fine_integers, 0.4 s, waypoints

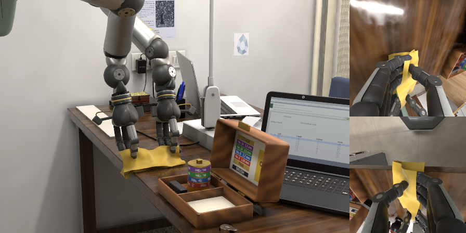R 432 41 44, 12 -25 -96, -10 96 -26, 0, tips 0 -8 144, 23 7 146, 0 9 146, -23 8 146. L 558 56 43, -3 -44 -90, 9 -90 43, 0, tips 0 8 145, 23 -2 146, 0 -8 148, -23 -2 146. Base. Camera 113 -1430 529, 28 93 -24, 96 -29 0
43220,4078,4397,-1709,29991,-3968,0,0,-822,14364,2303,654,14585,0,859,14635,-2303,794,14565,55782,5641,4301,26868,1090,-619,0,0,754,14476,2303,-213,14579,0,-831,14813,-2303,-222,14577,0,0,0

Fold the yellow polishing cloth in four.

42981,5525,2451,-1742,29791,-5048,0,0,-677,14266,2303,601,14581,0,675,14561,-2303,854,14557,55670,7327,2417,26165,1109,-425,0,0,326,14366,2303,-203,14581,0,-219,14592,-2303,-212,14579,-15,-86,11
